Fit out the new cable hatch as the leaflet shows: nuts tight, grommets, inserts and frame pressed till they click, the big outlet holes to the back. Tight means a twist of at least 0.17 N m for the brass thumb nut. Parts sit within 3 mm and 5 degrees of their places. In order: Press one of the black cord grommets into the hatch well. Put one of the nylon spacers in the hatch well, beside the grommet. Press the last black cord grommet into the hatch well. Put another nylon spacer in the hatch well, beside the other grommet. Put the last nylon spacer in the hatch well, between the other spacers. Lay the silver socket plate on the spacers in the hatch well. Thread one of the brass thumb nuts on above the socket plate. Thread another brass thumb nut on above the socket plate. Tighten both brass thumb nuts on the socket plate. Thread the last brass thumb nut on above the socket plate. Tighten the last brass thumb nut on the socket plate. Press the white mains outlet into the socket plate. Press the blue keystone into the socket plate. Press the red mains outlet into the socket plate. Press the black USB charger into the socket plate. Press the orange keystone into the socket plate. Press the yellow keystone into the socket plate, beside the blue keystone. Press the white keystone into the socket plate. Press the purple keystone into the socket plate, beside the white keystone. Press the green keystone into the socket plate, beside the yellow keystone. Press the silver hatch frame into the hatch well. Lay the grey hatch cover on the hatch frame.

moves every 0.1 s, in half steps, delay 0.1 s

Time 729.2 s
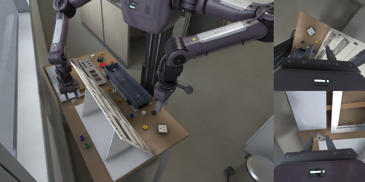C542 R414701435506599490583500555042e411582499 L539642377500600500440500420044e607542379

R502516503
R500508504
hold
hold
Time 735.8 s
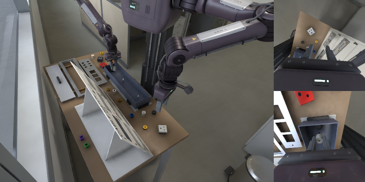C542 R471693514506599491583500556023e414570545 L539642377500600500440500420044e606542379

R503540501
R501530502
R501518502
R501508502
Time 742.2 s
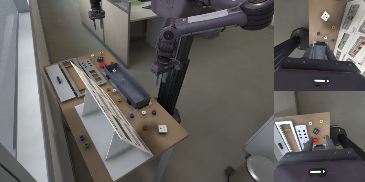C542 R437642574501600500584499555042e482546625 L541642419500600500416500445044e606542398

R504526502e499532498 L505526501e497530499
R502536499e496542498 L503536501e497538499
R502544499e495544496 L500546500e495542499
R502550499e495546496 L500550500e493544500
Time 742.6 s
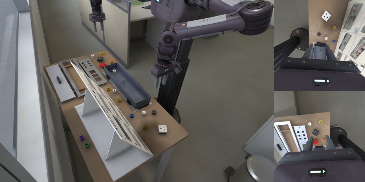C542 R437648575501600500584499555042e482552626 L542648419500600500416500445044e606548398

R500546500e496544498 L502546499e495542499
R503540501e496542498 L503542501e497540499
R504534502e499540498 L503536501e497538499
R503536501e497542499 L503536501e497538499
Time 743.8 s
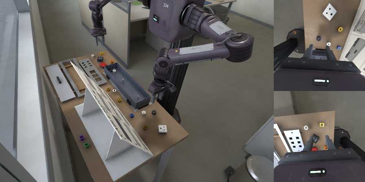C542 R437676575501600500584499555042e482579625 L542676419500600500416500445044e605575398

R502538499e496542498 L503538501e497540499
R501530502e499540498 L503530501e500536500
R503518501e500532500 L503518501e500530500
R503506501e500518500
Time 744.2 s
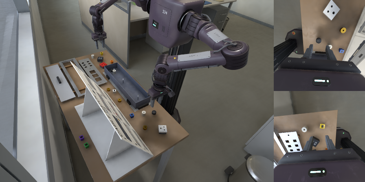C542 R437685575501600500584499555042e482588625 L542684419500600500416500445044e605584398

hold
hold
hold
hold
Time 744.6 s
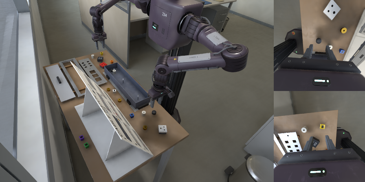C542 R437685575501600500584499555042e483590626 L542685419500600500416500445044e606586398

R493496497 L502512503
R482492494 L503524505
R467494487 L505534504
R452496482 L504540502
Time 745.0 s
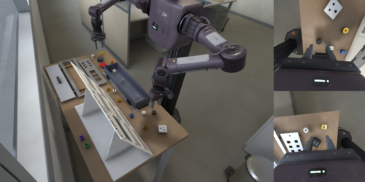C542 R434685574501600500584499555042e481590625 L542688420500600500417500445044e605587397

R445500479e479514480 L501534502500500500500e486516497
R448504480e465520465 L501524502
R461504486e473522470 L504512502
R477504493501500502500e484516482
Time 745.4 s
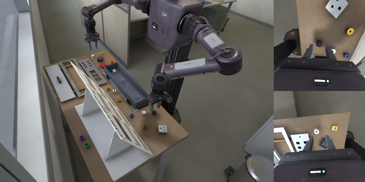C542 R421685569501600500584499555042e473596617 L542695420500600500417500445044e602590397

R492502498e492506491
hold
L502500499
hold
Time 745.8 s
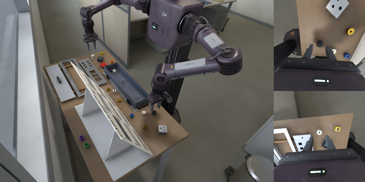C542 R420686569500600500584500555042e472596616 L542695420500600500417500445044e603589397

hold
hold
L503506501
L502514499
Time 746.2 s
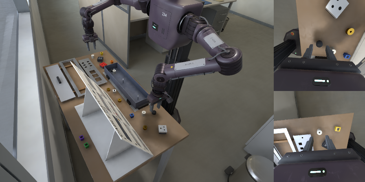C542 R420686569500600500584500555042e472596616 L542696420500600500417500445044e603590397

L502526499
L502532499
L502530499
L503522501
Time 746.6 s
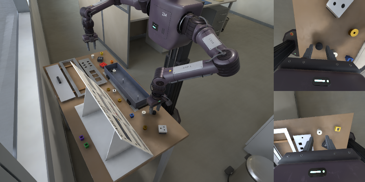C542 R420686569500600500584500555042e472596616 L542701420500600500417500445044e600591397

L503512501
hold
hold
L503498501
L503498501500500500460
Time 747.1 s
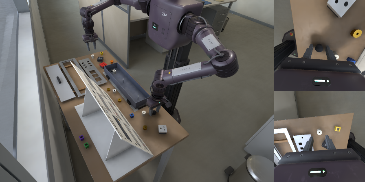C542 R420686569500600500584500555042e472596616 L542704420500600500417500445044e599592396

L503498501500500500460
L502500499500500500460
L502500499
hold
L501498502500500500469
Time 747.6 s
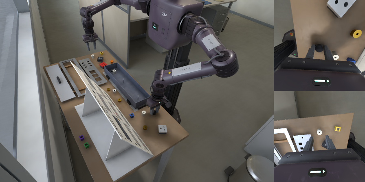C542 R420686569500600500584500555042e472596616 L542704420500600500417500445027e599592396

hold
hold
L503498501
L503484501
L499462503
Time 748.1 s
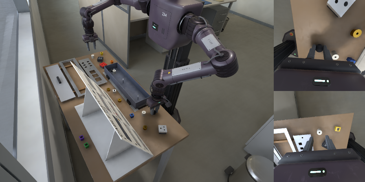C542 R420686569500600500584500555042e472596616 L542704420500600500417500445026e599592396

L489434513
L473414528
L455426546
L439450558
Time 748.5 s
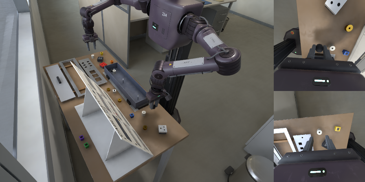C542 R420686569500600500584500555042e472596616 L539690423500600500417500445026e600589397

R500500500 L435476563
L442492558
L459498544
L478502525
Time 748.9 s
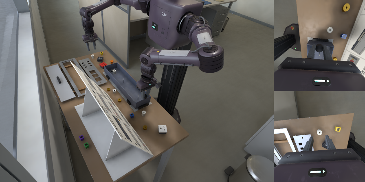C542 R420686569500600500584500555042e472596616 L525684436501600500417500445026e580587396

L493510511e479502503
L501522502e488504503
L502536499
L502546499
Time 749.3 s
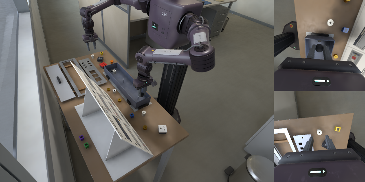C542 R420686569500600500584500555042e472596616 L522686439500600500417500445026e574588397

L502540499
L502528499
L504512500
hold
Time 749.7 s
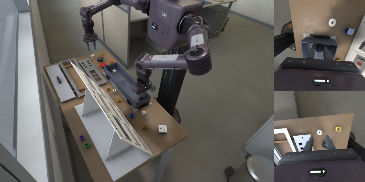C542 R420686569500600500584500555042e472596616 L522695439501600500416500445026e573592397

hold
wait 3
L502500499
hold
hold
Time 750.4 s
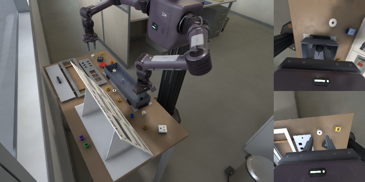C542 R420686569500600500584500555042e472596616 L522695439500600500417500445026e573592397

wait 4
L503508501
L503516501
L503518498
L503518498
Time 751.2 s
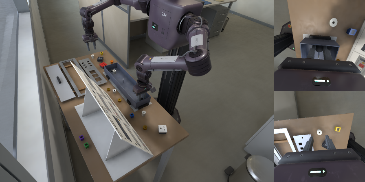C542 R420686569500600500584500555042e472596616 L522697439500600500417500445026e572593398

L503516501501500502500
L503514501
L502512499
L502510499
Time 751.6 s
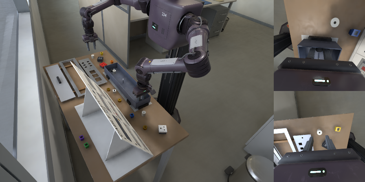C542 R420686569500600500584500555042e472596616 L522701439500600500417500445026e572595398

L501508502
hold
hold
L501510502
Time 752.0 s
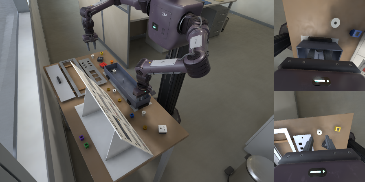C542 R420686569500600500584500555042e472596616 L522702439500600500417500445026e572596398

L501516502
L503524501
L503528501
L501528502
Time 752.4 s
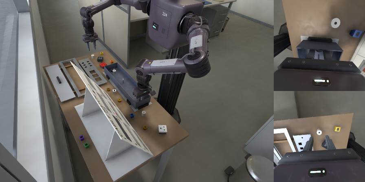C542 R420686569500600500584500555042e472596616 L522702439500600500417500445026e572596398

hold
hold
hold
L503518501
L503512501e492498502
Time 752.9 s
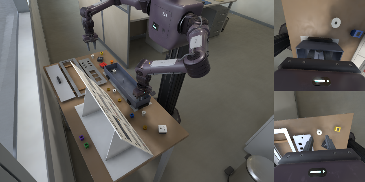C542 R420686569500600500584500555042e472597616 L522703439500600500417500445026e571597398

L503504501e492494502
L503496501e500498500
hold
hold
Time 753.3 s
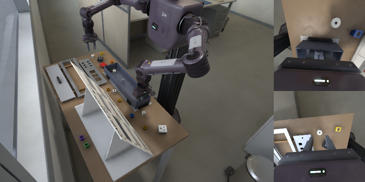C542 R420686569500600500584500555042e472597616 L522703439500600500417500445026e571596398

hold
hold
L501494502500500500516
hold
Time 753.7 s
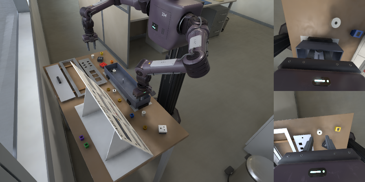C542 R420686569500600500584500555042e472596616 L522703439500600500417500445026e571596398

hold
hold
hold
L503502498
